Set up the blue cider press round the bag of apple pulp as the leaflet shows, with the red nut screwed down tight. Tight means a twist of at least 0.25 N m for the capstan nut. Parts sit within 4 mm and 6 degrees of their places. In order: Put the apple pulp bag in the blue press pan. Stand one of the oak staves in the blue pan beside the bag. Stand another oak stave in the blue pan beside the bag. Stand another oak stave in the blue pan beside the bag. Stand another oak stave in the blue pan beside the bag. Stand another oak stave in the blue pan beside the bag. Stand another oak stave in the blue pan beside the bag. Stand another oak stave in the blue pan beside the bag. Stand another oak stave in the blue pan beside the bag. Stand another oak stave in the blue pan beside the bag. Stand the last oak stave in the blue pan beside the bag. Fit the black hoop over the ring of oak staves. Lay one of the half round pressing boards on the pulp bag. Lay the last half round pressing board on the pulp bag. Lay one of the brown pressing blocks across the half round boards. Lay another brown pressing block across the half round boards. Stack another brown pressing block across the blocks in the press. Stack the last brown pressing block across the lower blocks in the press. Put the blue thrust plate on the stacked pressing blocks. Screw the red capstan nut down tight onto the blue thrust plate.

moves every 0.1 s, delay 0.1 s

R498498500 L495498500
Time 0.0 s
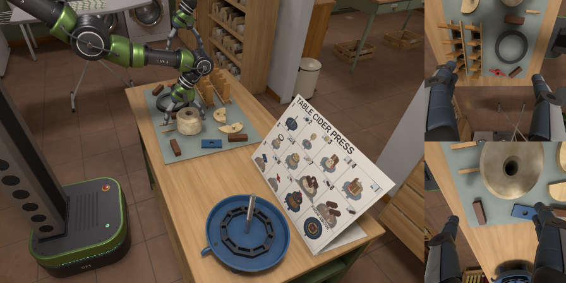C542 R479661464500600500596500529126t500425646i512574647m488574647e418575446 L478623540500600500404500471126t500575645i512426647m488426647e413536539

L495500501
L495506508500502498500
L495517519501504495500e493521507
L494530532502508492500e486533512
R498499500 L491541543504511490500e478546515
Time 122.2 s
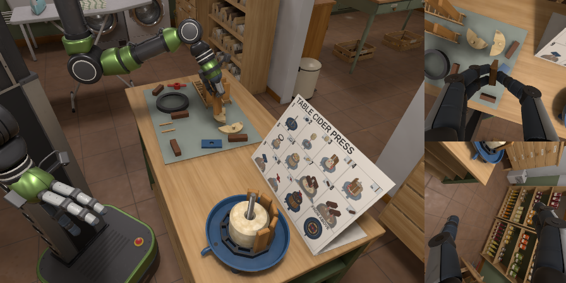C542 R441619325571564471559423476126t500425646i512574647m488574647e337599368 L511633457520595526553512416005t500508644i512485646m488486646e408600457

L510500413496505502500
L510500413496505502500
L512500413496505502500
L512500413496505502500
L513500413496505502500
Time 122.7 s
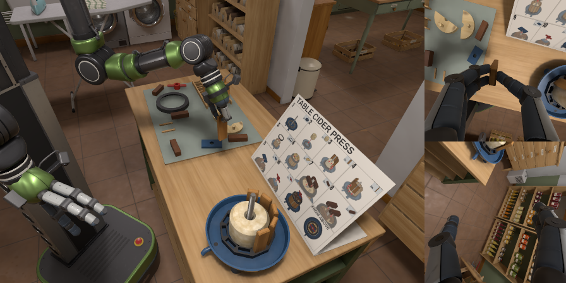C542 R441619325571564471559423476126t500425646i512574647m488574647e337599368 L515633422518596521547510412005t500508644i512485646m488486646e419600453

L513501413496504502500
L514503414496504501500
L514505416496504501500
L512509425497504501500
L510513438497503501500
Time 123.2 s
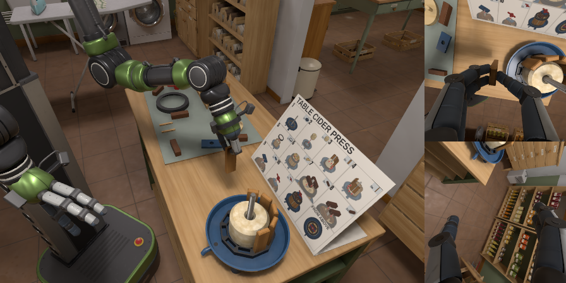C542 R441619325571564471559423476126t500425646i512574647m488574647e336599368 L520635386517597516541508409005t500508644i512485646m488486646e434595439

L507519459
L504524477
L502527491t500473483m500528485
L500527498
L499520500
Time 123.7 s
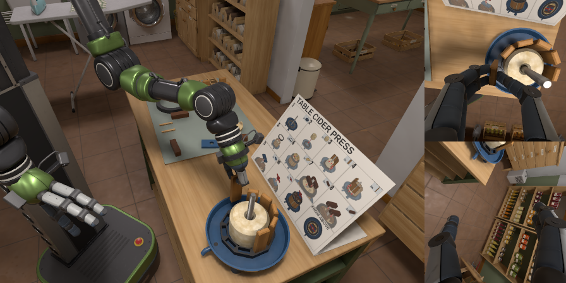C542 R441619325571564471559423476126t500425646i512574647m488574647e336599368 L522642372516598514540506408005t500508644i512486646m488486646e438593434

L499511501
hold
hold
hold
hold
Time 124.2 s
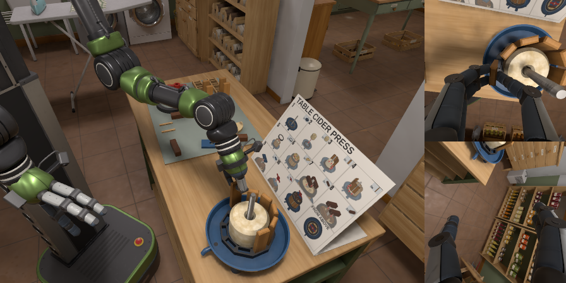C542 R441619325571564471559423476126t500425646i512574647m488574647e336599368 L522648372517598513539506408005t500508644i512486646m488486646e438593434

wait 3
L500499501
hold
hold
L501501498500501500500
L503504496501501501500
L504507494
L504510495501501501500
L502512496
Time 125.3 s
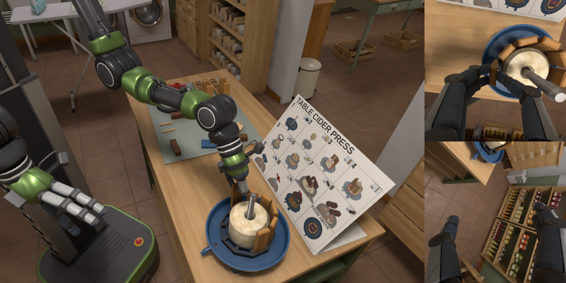C542 R441619325571564471559423476126t500425646i512574647m488574647e336599368 L523649370516598514539507408005t500508644i512486646m488486646e440591432

L501514499
L499514500
L499512501t500473484i500527486
L499508501
hold
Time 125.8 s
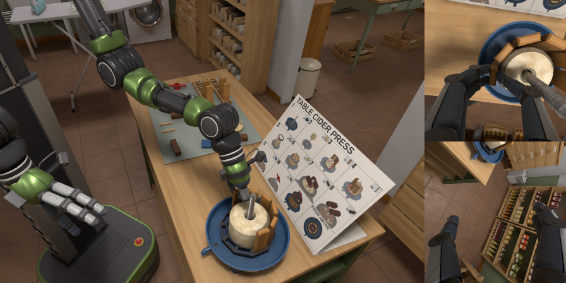C542 R441619325571564471559423476126t500425646i512574647m488574647e336599368 L524655370516598514538508408005t500508644i512486646m488486646e441591431

hold
hold
L499500501499500500500t500486493i500514494m500515493
Lt500499500i500501500m500501500
L499499502497501499500t500501500i500499500m500499500
L499499503496501498500t500502500i500497500m500497500
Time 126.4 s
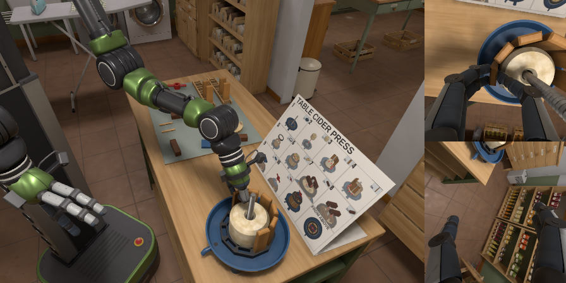C542 R441619325571564471559423476126t500425646i512574647m488574647e336599368 L524655369516598513538507408008t500510645i512485646m488485646e440591432

L498499504493501497500t500503500i500497500m500497500
L497497505491501496500t500511500i500492500m500492500
L498488504492501497500t500516500i500489500m500489500
L498478504t500513500i500493500m500493500
L502471507501502498500i500497500
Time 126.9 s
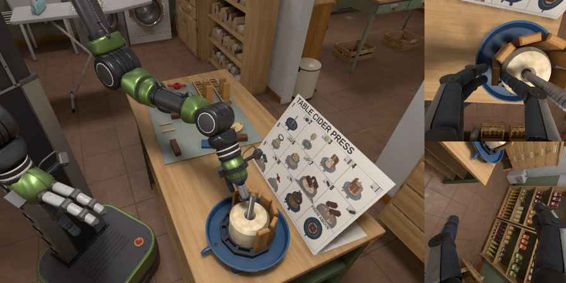C542 R441619325571564471559423476126t500425646i512574647m488574647e336599368 L523653371520598504537496407029t500522645i512475646m488476647e436594436

L507471514506505496500
L516475530514512493500
L523479547521518489500
L529484563527524486500
L532487572531528483500
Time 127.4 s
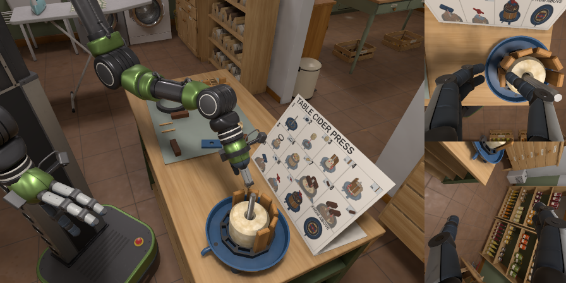C542 R441619325571564471559423476126t500425646i512574647m488574647e336599368 L529643381530594515523508403035t500527645i512474646m488474647e436594439

L532490577532530483500
L531491579532531483500
L527492579532532485500
L524492579533532487500
L519491578533531490500
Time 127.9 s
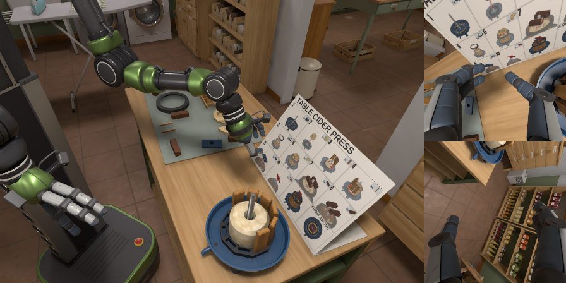C542 R441619325571564471559423476126t500425646i512574647m488574647e336599368 L543639412561572532489547413035t500527645i512474646m488474647e432597447

L515492576532529492500
L511493574531528496500
L509495572530527499500
L506497570530526503500
L504499568529526505500
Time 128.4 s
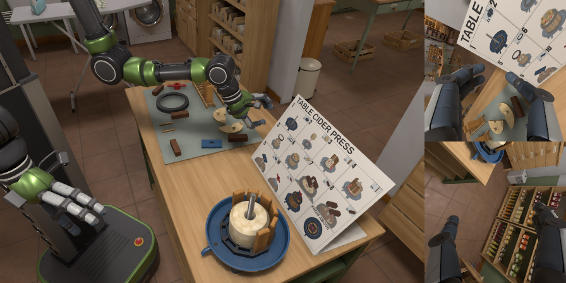C542 R441619325571564471559423476126t500425646i512574647m488574647e336599368 L550636440579554530468578446035t500527645i512474646m488474647e428598452

L501501567529525507500
L499504567528524509500
L497506567528524511500
L495508568527525512500
L493511570526526514500
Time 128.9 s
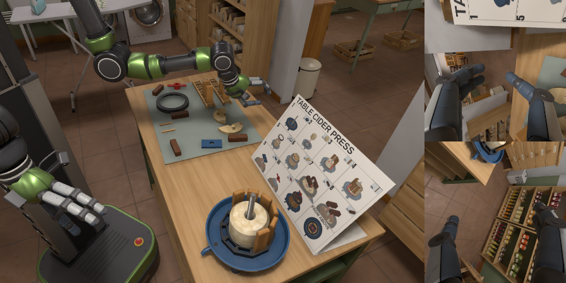C542 R441619325571564471559423476126t500425646i512574647m488574647e336599368 L552637470584551520448585501035t500527645i512474646m488474647e428598458

L489513573525527517500
L486514576523528521500
L481515577521529525500
L476514578518531528500
L470513578516532532500
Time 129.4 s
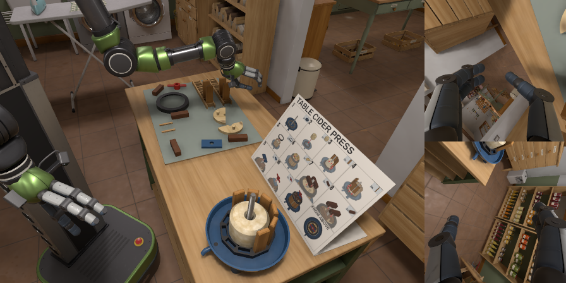C542 R441619325571564471559423476126t500425646i512574647m488574647e336599368 L547643500574567508439562549035t500527645i512474646m488474647e435596465

L464511578513533535500
L459508576511533537500
L456507573510532539500
L455507568509531539500
L459510557508527536500
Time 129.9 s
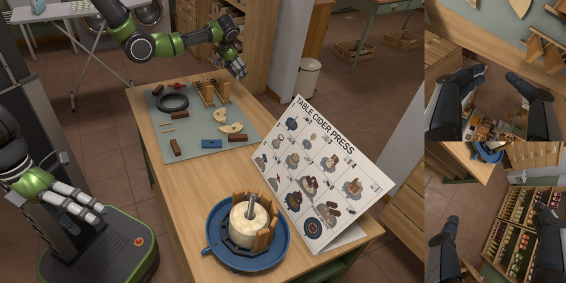C542 R441619326571564471559423476126t500425646i512574647m488574647e336599368 L534648529539592497448525581035t500527645i512474646m488474647e445591476

L466514545507521529500
L477518528505514520500
L487520515503508511500
L494515505
hold
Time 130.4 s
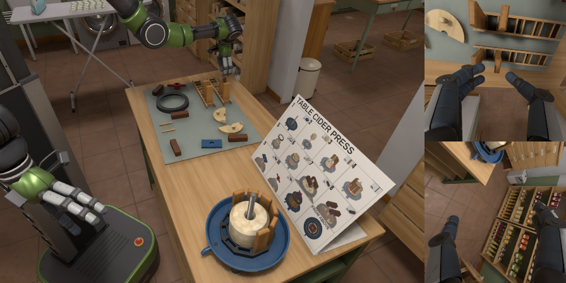C542 R441619326571564471559423476126t500425646i512574647m488574647e337599368 L521656547500600499469501595035t500527645i512474646m488474647e454583486

hold
hold
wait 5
L498498499
hold
hold
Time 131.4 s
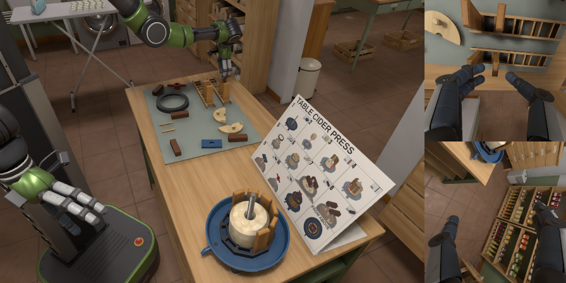C542 R441619326571564471559423476126t500425646i512574647m488574647e337599368 L521657547500600500469500595035t500527645i512474646m488474647e454583486

L499499499
hold
L499499499
hold
L498502499t500496500i500505500m500505500
L498508500
L498514500m500505500
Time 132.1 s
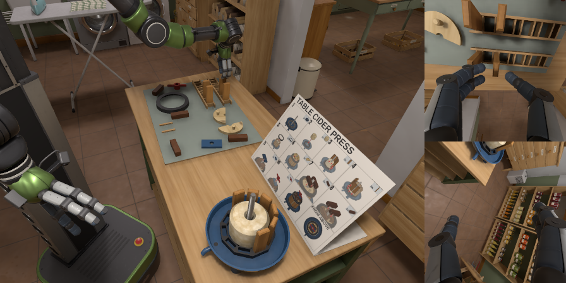C542 R441619325571564471559423476126t500425646i512574647m488574647e337599368 L521658547500600500469500595030t500524645i512477646m488477647e454583486

L498517501t500496500i500505500m500505500
L499515500i500504500m500505500
L499510500t500496500i500504500m500505500
L499505500t500496500i500505500m500505500
Lm500505500
